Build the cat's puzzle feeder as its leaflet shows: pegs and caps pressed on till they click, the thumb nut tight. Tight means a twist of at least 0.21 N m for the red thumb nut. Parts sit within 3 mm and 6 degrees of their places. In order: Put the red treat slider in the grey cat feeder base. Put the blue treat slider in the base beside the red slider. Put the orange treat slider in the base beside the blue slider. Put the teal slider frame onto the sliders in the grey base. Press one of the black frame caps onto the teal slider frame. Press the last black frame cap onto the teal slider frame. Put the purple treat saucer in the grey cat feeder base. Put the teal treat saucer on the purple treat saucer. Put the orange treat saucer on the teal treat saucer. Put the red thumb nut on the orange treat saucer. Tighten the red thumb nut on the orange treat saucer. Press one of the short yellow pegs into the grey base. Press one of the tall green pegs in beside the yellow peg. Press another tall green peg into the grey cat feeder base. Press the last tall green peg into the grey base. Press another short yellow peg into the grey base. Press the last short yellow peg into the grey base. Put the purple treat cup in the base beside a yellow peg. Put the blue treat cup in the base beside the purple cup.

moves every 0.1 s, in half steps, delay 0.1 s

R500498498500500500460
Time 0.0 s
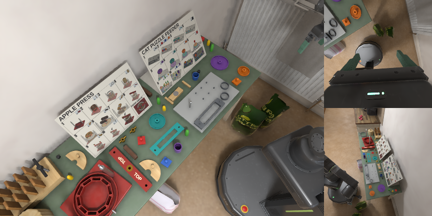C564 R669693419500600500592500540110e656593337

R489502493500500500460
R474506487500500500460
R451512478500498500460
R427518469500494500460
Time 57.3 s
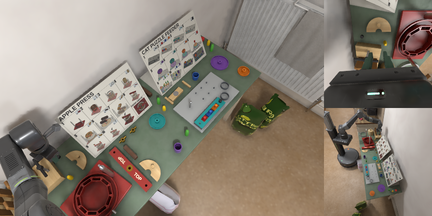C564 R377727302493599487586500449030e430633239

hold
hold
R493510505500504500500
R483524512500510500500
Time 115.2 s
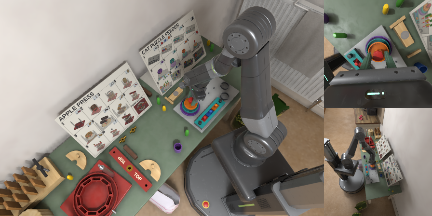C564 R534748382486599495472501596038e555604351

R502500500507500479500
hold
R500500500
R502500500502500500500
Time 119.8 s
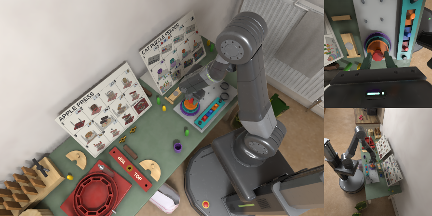C564 R534748382500600500580500439037e551605348

R500498500500396500500
R502498500500396500500
R502498500500396500500
R502500498500396500500
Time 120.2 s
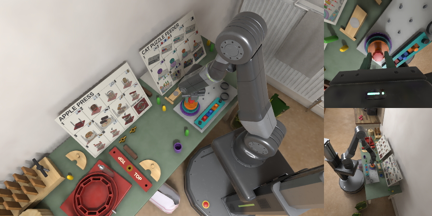C564 R534748382500600500599500515037e551605348

R502500498500396500500
R502498500500396500500
R502498500500396500500
R502500500500396500500
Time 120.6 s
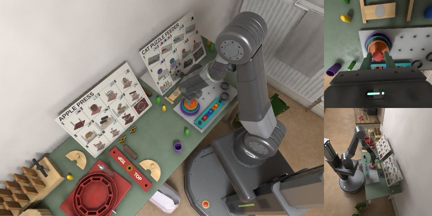C564 R534748382500600500558500581037e551605348

R502500500500396500500
R500498500500396500500
R500498498500396502500
R502500498500396502500
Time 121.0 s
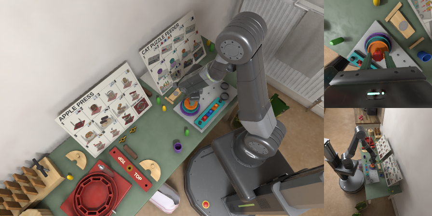C564 R534748382500600500482500598037e551605348

R502500500500396500500
R502498500502396500500
R502498500502396500500
R502498500500396500500
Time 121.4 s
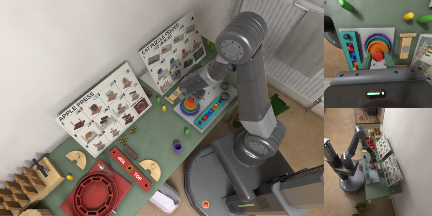C564 R534748382500600500417500556037e551605348

R500500500500396500500
R502500500500398500500
R502498498500400500500
R502498498500410500500
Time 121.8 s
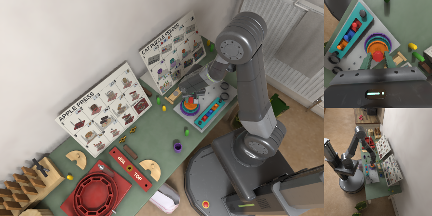C564 R534748382500600500402500481037e551605348

R502500500500426500463
R502500500500456500500
R500500500500490500500
R500500498500530502500
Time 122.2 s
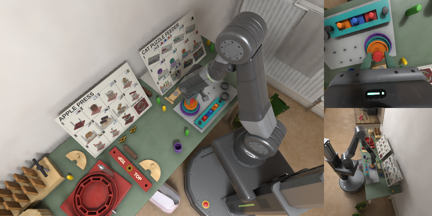C564 R534749382500600500420500440036e551605348

R502500498500562502500
R502500500500586500500
R502500500500598500500
R502500498500604500500
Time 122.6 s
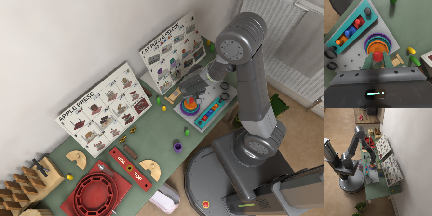C564 R534749382500600500401500487028e551605348

R502500498500604500500
R502500498500604500500
R502500500500604500500
R502500500500604500500
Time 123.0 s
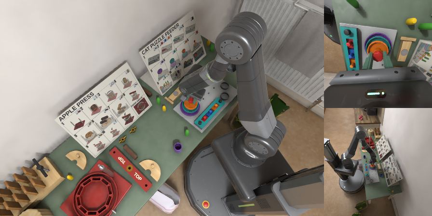C564 R534749382500600500421500561028e550605348

R502500498500604500500
R502500498500604502500
R502500498500604502500
R502500498500606500500
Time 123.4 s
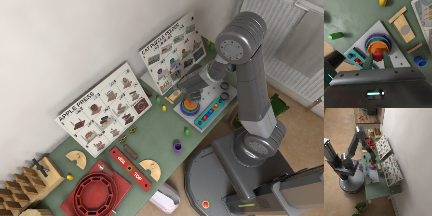C564 R534749382500600500489500599028e550605349

R502500498500606500500
R502500498500604500500
R502500498500604500500
R502500498500604500500
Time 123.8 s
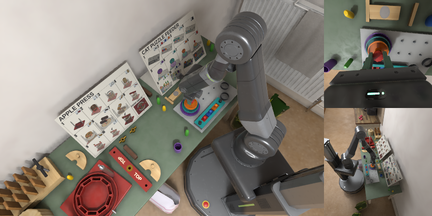C564 R534749382500600500564500577028e550605349

R502500498500604500500
R502500498500604500500
R502500498500604500500
R502500498500604500500
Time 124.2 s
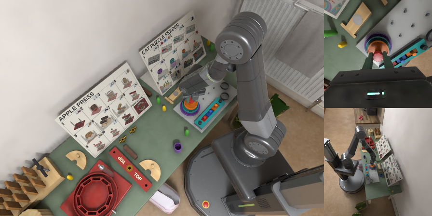C564 R534749382500600500600500508028e550605349

R502500498500604500500
R502498498500604500500
R502498498500604500500
R502498498500604500500
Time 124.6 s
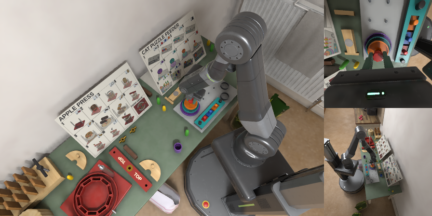C564 R534749382500600500575500434028e550605349

R502498498500604500500
R500498498500606500500
R500498498500604500500
R500498498500590502500
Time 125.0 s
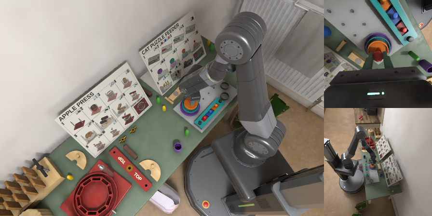C564 R534749382500600500505500400028e550605349

R500498498500574502515
R500498498500542500509
R500498498500514500500
hold
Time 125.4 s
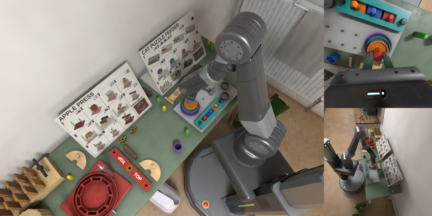C564 R534749382501600500461501408028e550605348

hold
hold
hold
hold
R502500500500468500500
